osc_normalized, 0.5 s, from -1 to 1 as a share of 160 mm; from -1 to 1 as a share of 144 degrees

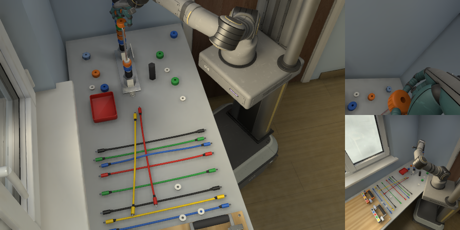R 393 -292 351, 17 5 -98, 29 -96 0, 17, tips 14 18 91, 14 58 92, 5 38 52. Base. Camera 915 683 1344, -35 -45 -82, -79 61 0

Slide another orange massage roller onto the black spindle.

[-0.001, 0.002, -0.113, 0.000, 0.000, 0.000, 0.95, 0.000, 0.000, 0.000, 0.000, 0.000, 0.000, 0.000, 0.000, 0.000, 0.000, 0.000, 0.000]
